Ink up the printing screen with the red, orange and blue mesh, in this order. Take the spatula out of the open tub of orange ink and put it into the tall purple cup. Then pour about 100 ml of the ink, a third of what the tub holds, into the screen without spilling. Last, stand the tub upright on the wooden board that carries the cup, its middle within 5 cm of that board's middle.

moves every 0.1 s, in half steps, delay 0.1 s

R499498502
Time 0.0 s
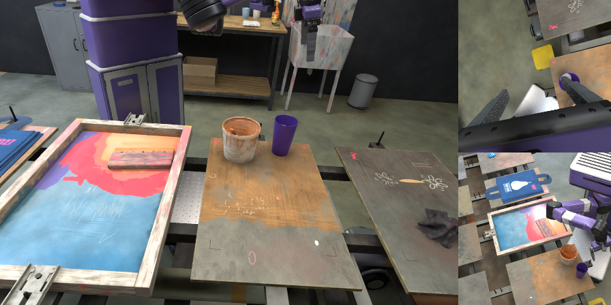C536 R572565486521596518499518402110e488526435

R493502496499496502500
R484508491495492504500
R472518481491486508500
R459526471488478514500
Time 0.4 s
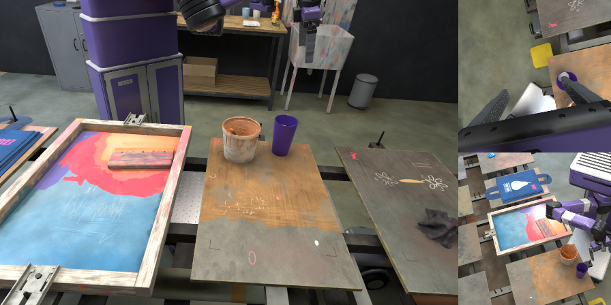C536 R571566485519597517501517401110e487527435

R450530466487472515500
R447532464487472515500e479504500
R448534463486472517500e472482505
R446534462484470516500e473478507
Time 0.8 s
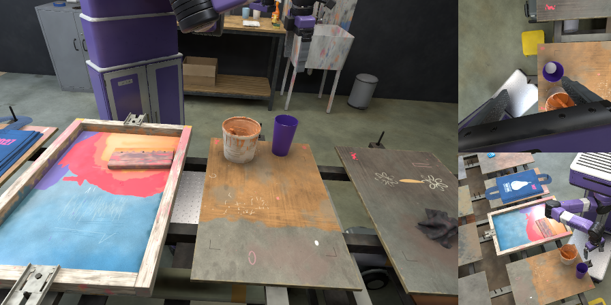C536 R559574477504600508521507403110e484529435

R446532462484470516500e479492504
R448532463484472516500e477482508
R449532461484472516500e473474510
R449532461486470517500e478488506
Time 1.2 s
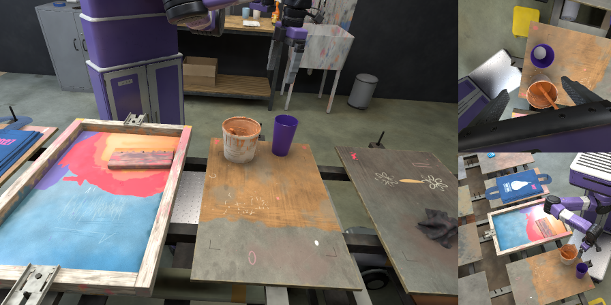C536 R548582468491600495543500410110e477525436

R449532461486470517500
R449530461484472516500e479498504
R449530461484472516500e476472514
R450530462484472516500e476472514
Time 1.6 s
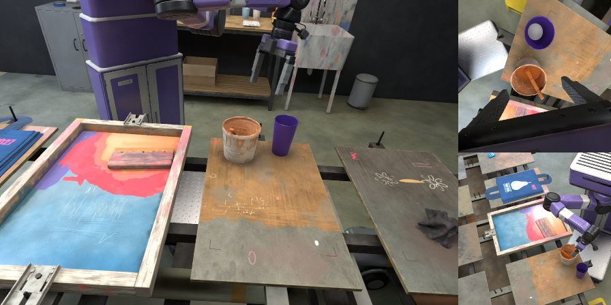C536 R538589460482597483560497420110e472524437

R450530462484472516500
R450530462484470516500
R453530461484472516500
R454528464487474515500
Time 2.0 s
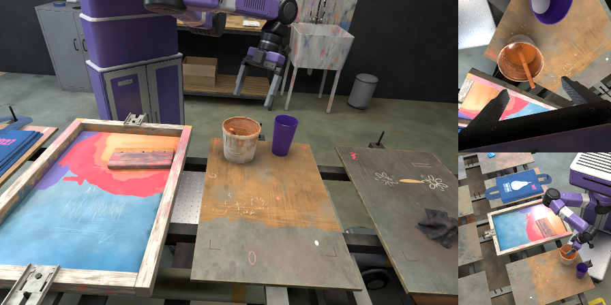C536 R525597450476590465579497438110e466521439

R461522471489478512500
R474514481491484508500
R485506489494490506500
hold
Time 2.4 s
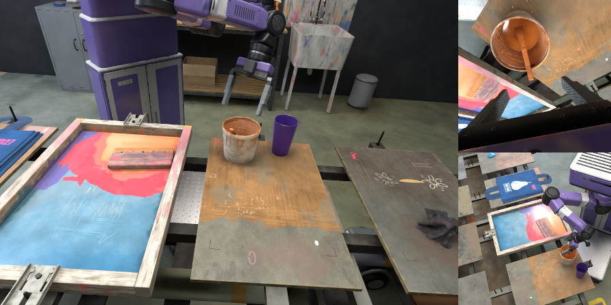C536 R518602444474585454587500451110e461523440

hold
hold
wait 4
R494514499500500500460
R487532495500500500460
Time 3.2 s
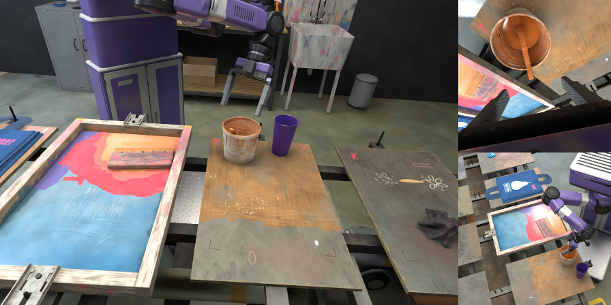C536 R518602443474585454587500451110e461522440

R483548490500498500460
R480556486500498500460
R482550487500498500463
R486540488500500500479
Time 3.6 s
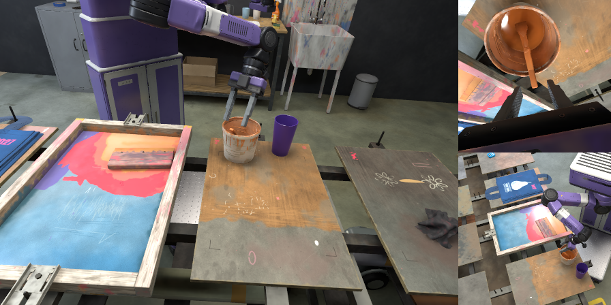C536 R514614441474585454588500452042e458529439

R490532485
R492524486
R495512493
R498502499
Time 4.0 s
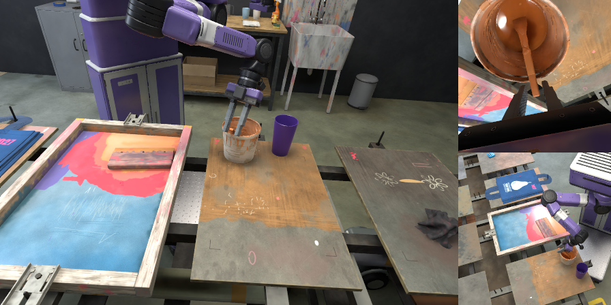C536 R512621438474585454588500452032e455534438

R499498502
R499498502498500499468
hold
hold
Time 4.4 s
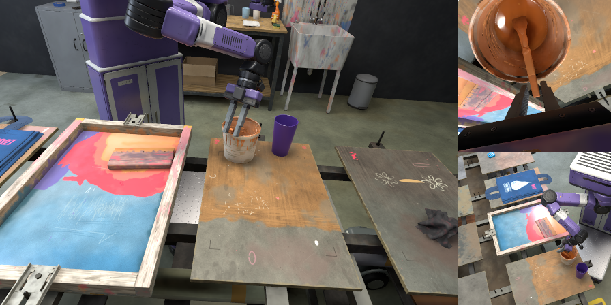C536 R512621438475585453588500452015e455534439

hold
hold
hold
R500480500
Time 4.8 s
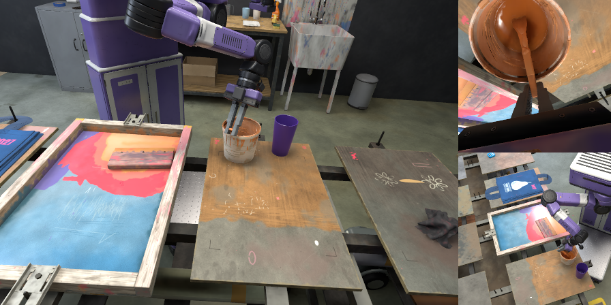C536 R512621438475585453588500452012e455534438

R500460500500498500500
R502444497e486466513
R504430489500496500500
R507416481499492502500
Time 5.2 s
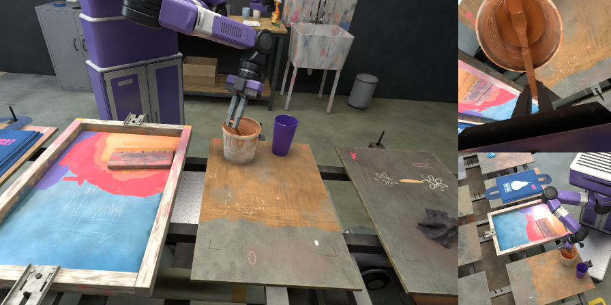C536 R512612437475585453588500453012e453529440

R508406474496490502500e478446526
R509402473496490500500e473470523
R515406474496490500500e482484515
R539422485496488502500e519480499
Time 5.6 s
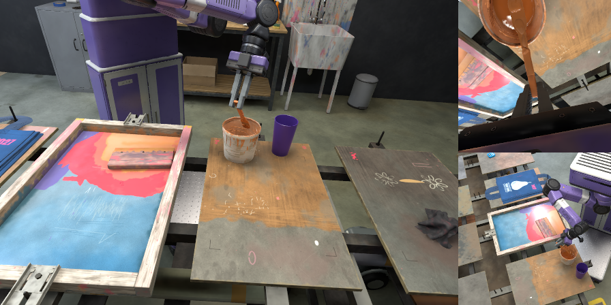C536 R514591431479584449592499460012e448519446

R566442501494486503500
R586464515494484503500
R595482523495484501500
R599488525496484500500
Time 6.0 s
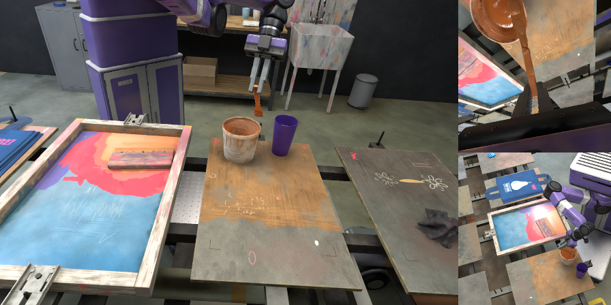C536 R527581431482581445595500469012e458514444

R596490526496484500500
R592490525495484501500
R584490523495486501500
R562492520497490501500
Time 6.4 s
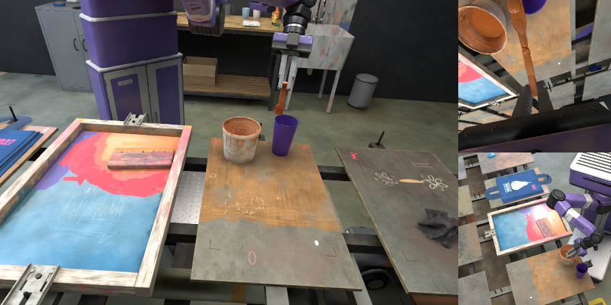C536 R550579437489579439598500482012e480511441

R539494513498492499500
R518496506
hold
hold
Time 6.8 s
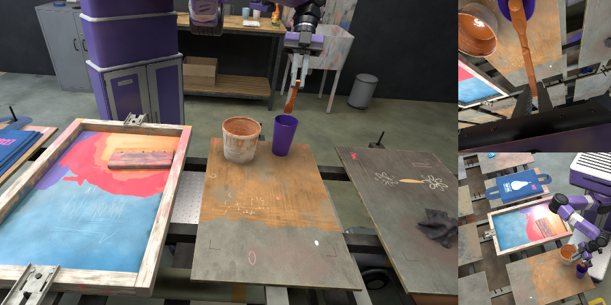C536 R558578439491578438599500486012e490510442

R499496502
hold
hold
hold
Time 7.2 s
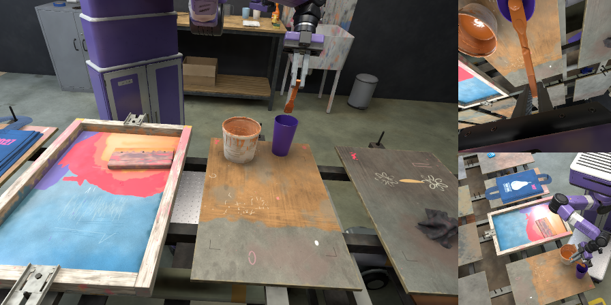C536 R558578439492578438599500486012e490510442

hold
hold
hold
hold
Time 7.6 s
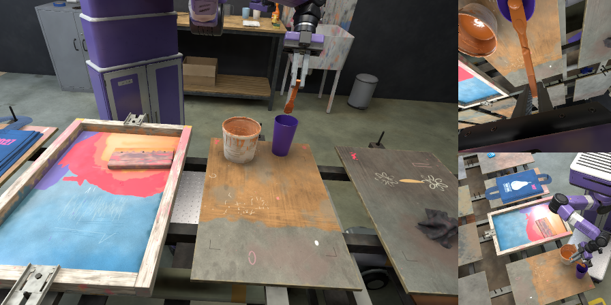C536 R558578439492578438599500486012e490510442

hold
hold
hold
hold
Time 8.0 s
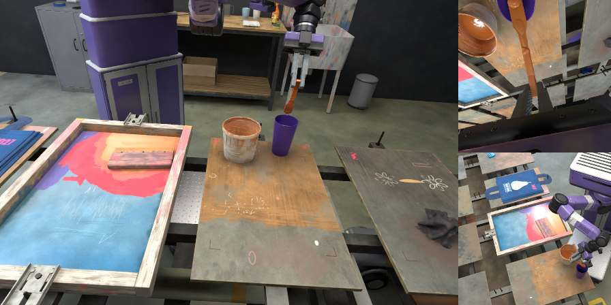C536 R558578439492578438599500486012e490510442

hold
hold
R500512507496500500500
R502528513490500501500
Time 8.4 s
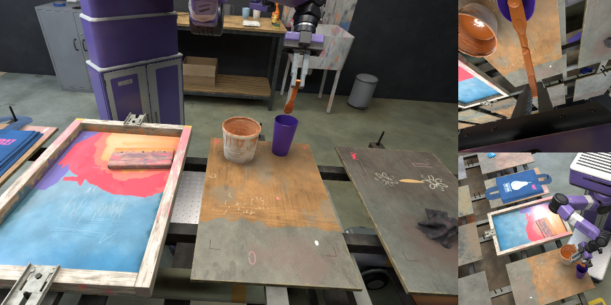C536 R558578439492578438599500486012e490510442

R504544521485500503500
R505556528480500502500e577530498
R503564532477500503500
R503564534477500503500e601528517
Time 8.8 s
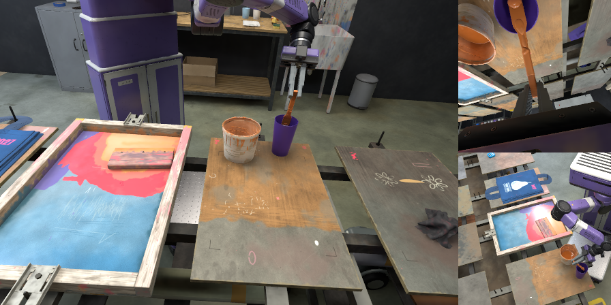C536 R559590444490569428599500486012e502514441

R503556532479500504500e603502534
R503548527485500503500e591496539
R501538519490500501500e564512525
R499532513493500500500e545524514
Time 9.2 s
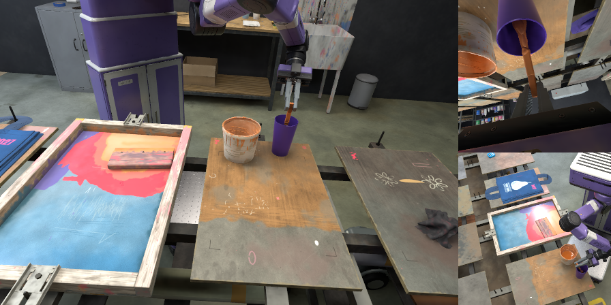C536 R559602450489557418599500486012e523517447

R499528509495500501500e538514515
R500524507497500501532e535498523
R500512504e519494515
R498502503500500500500
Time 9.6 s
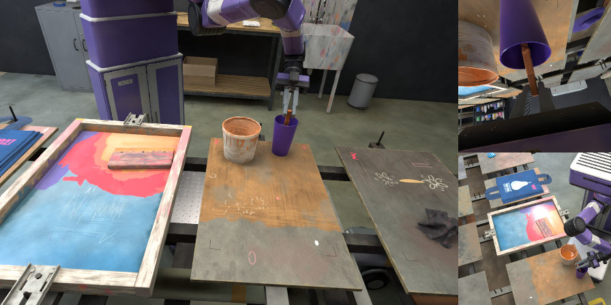C536 R560608452489553416599500486027e533520451

R499498502
hold
hold
hold
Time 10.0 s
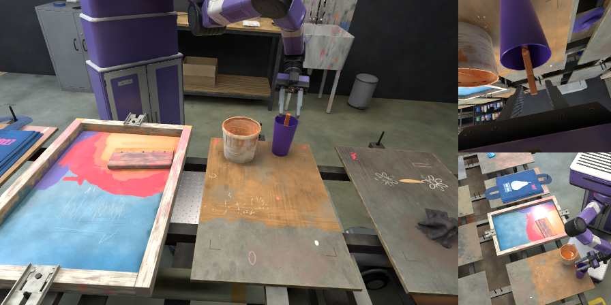C536 R560609452488554416599500486044e533519452

hold
hold
R497498501
R496498500
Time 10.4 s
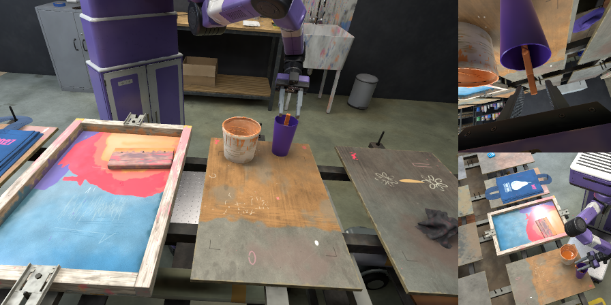C536 R560609452488554416599500486044e533519452

hold
hold
hold
R501480510
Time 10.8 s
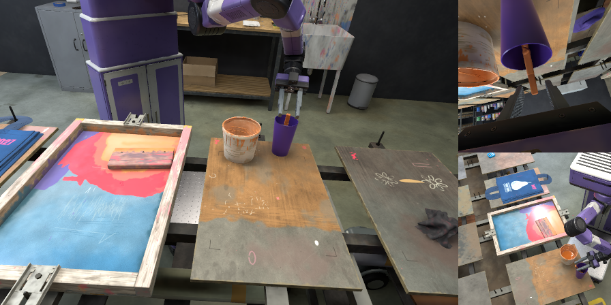C536 R559609452488554416599500486044e533519451

R502462520
R501440531501502498500
R498428536503506495500
R489446524505514487500
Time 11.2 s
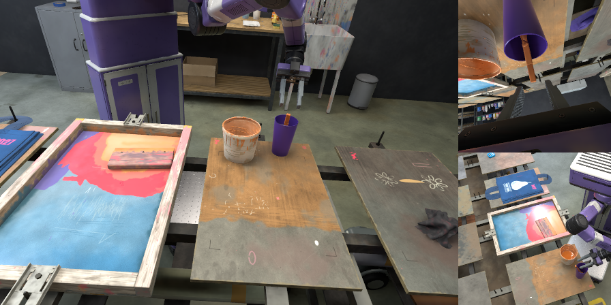C536 R560599457488554417599499485044e533514454

R478474506509522480500e456494477
R473492494513524477500
R472500488513524477500
R472504488513524477500
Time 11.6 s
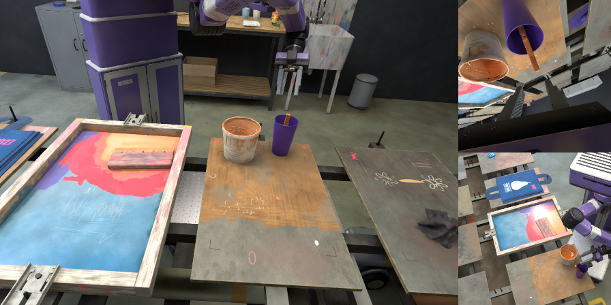C536 R555594458485563424594486470044e524510451

R474506489513524477500e437516466
R474504489513524477500e436522467
R475504490513524477500
R475506490513524477500
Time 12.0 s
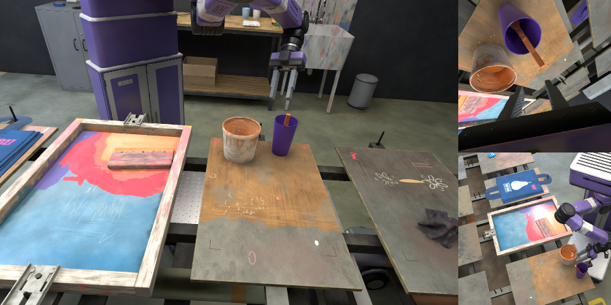C536 R550595456483573434583475451044e510512444

R475506490513524477500
R475506490511524476500
R474506492511524476500
R474506492513524477500
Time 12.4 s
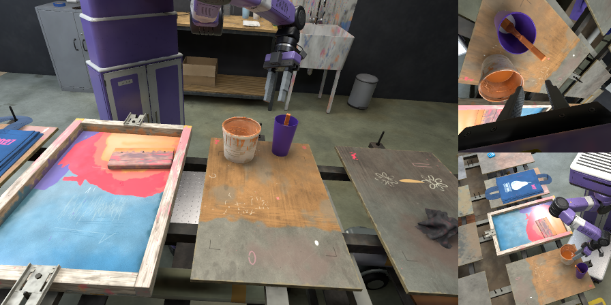C536 R545597454485581443569468436044e494513440

R475506490513524477500
R477506491513524477500
R476508493514524476500
R476508493514524476500
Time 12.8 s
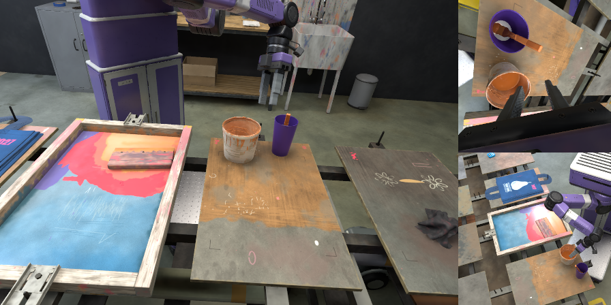C536 R539599451491589455547464419044e477517439

R476508493513524477500
R479508492513524477500
R479508492513524477500
R477508491511524476500
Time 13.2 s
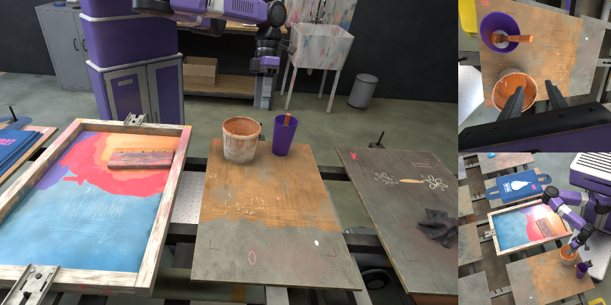C536 R534601450500594466525467409044e459524440

R476508493511524476500
R478508494513524477500
R478508494513524477500
R478510494513524477500
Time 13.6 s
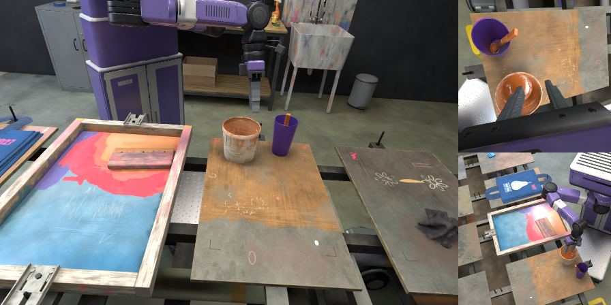C536 R529604448512596474502474404044e441532445

R479510492513524477500
R479510492513524477500
R479510492513524477500
R478510494511524476500
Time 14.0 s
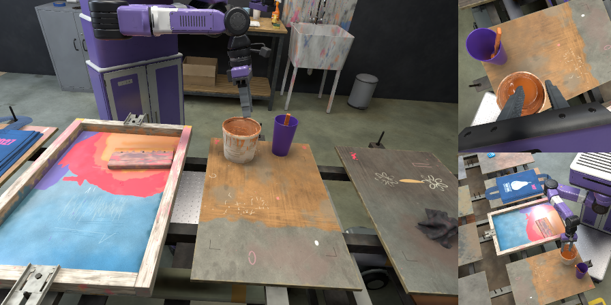C536 R524606446524595481480485403044e425543454

R478510494511524476500
R479510492513524477500
R479510492513524477500
R479510492513522477500
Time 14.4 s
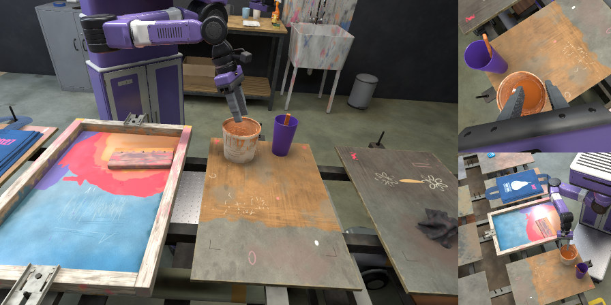C536 R520609444538591484461500408044e412556466

R481508493512520479500
R486506496508516486500
R491504499505512491500
R496502500503506495500
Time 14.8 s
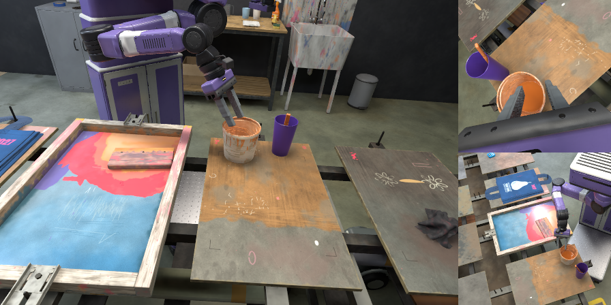C536 R516611443547587485449513415044e404566478

hold
hold
hold
hold
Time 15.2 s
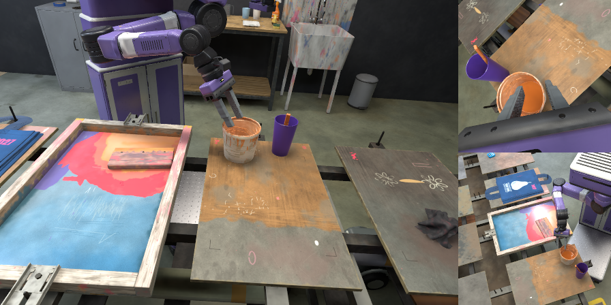C536 R515611442549586485448515416044e403568480

hold
R503498502
hold
R501498503
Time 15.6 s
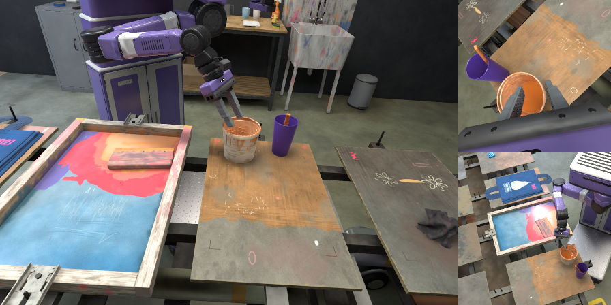C536 R516611442549586485448515416044e404568480

hold
hold
R502514501
R504532500
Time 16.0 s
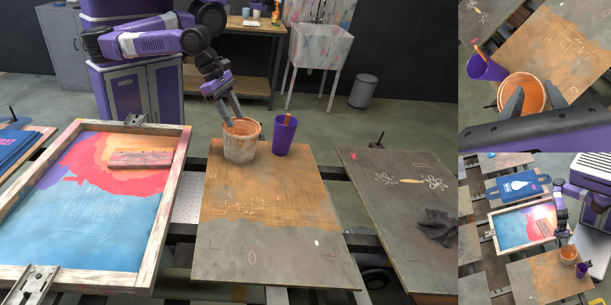C536 R516612443548586485448515416044e404568480

R507552500
R510566499
R510572499
R510568499498500499497
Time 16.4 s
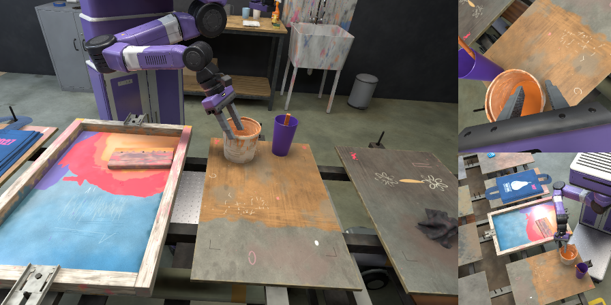C536 R518625442549586485448515416044e405576481

R507556500
R507546500499500502495
R507536500
R504528500
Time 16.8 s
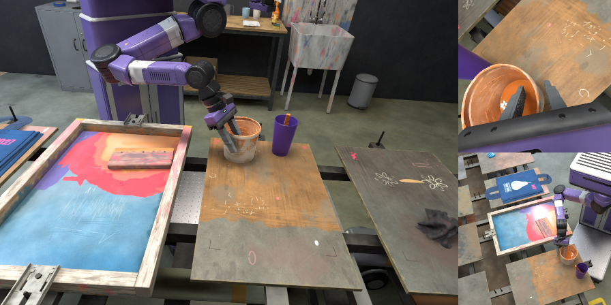C536 R519637442549586485448514416039e407584483

R502514501
R500502500
hold
R501498503500500500460
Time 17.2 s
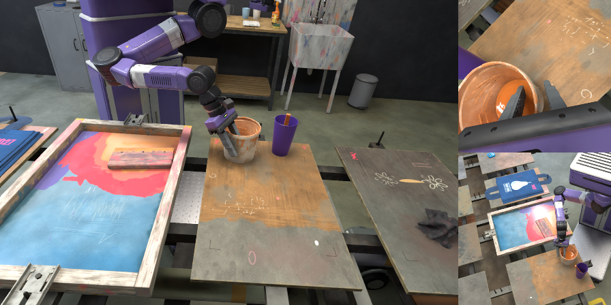C536 R520640442548586485448514416039e408587484

hold
hold
R500498500
hold
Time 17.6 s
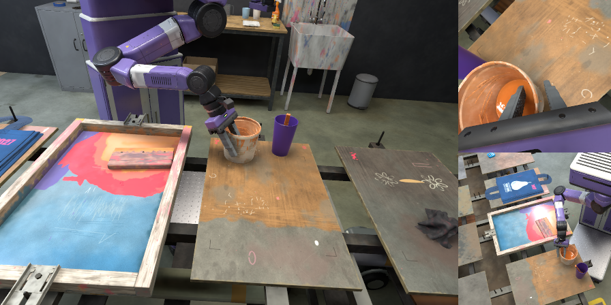C536 R520640442548586485448514416039e408587484

hold
hold
hold
hold
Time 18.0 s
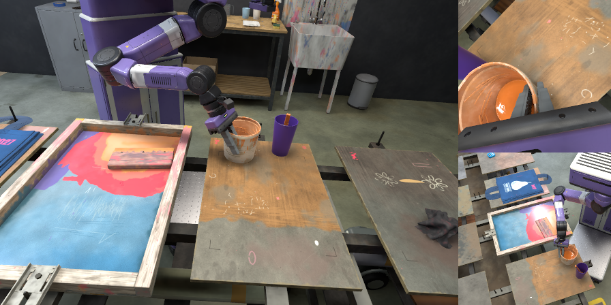C536 R520640442548586485448514416013e408587484

hold
hold
hold
R500486500
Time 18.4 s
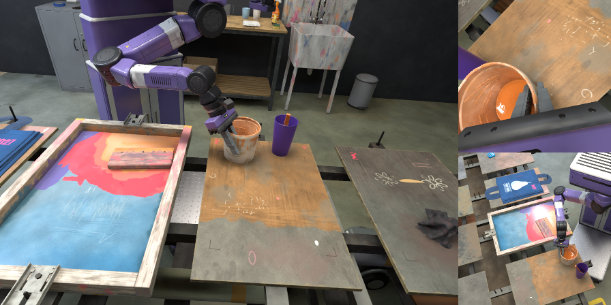C536 R520640442548586485448515416013e408587483

R500470500e498494496
R501454503e498484492
R501440503
R499436502
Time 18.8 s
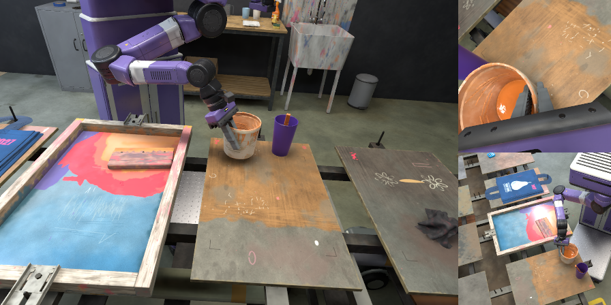C536 R520634442548586484448514416013e408585482

R502442501
R502454501
R501468503
R501482503
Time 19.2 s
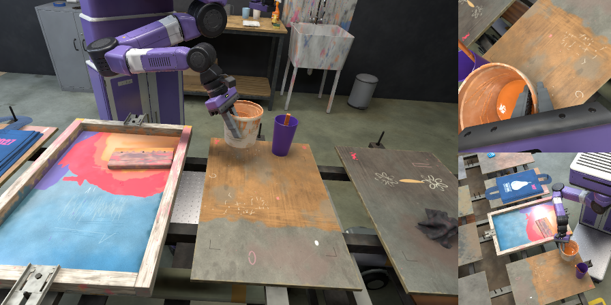C536 R520623442548586484448514416013e407577479

hold
hold
hold
R487492486500502500500
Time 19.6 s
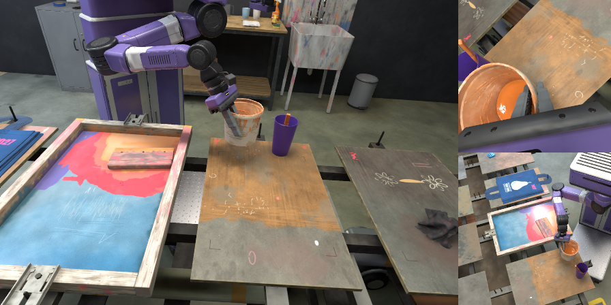C536 R520622442548586484448513416013e407576478

R474486469495502501500
R460482449489500503500
R447478432485500505500
R439476421482502508500
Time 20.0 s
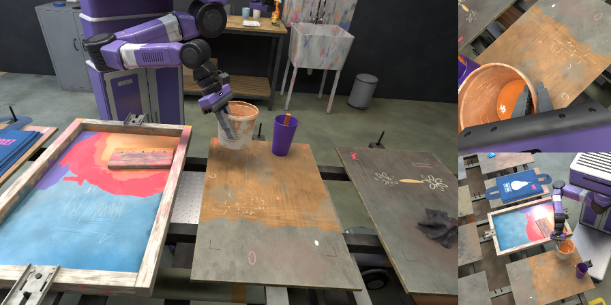C536 R513619433546586478448507415013e405574480

R437476417481502510500
R435476416482502508500
R435478416480502507500
R435480416480502507500
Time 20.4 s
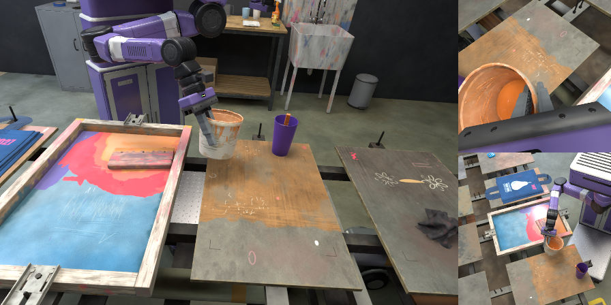C536 R501616416541585467447493416013e402569484

R435480416480502507500
R434480418481502510500
R434482418481502510500
R435482416479502509500
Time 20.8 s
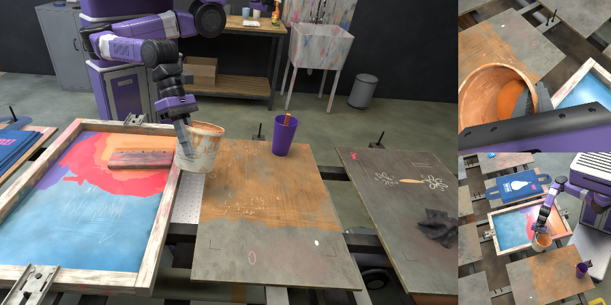C536 R484612395534581452447474419013e400567486

R435484416480502507500
R437486417480502507500
R437486417479502509500
R437486417479502509500
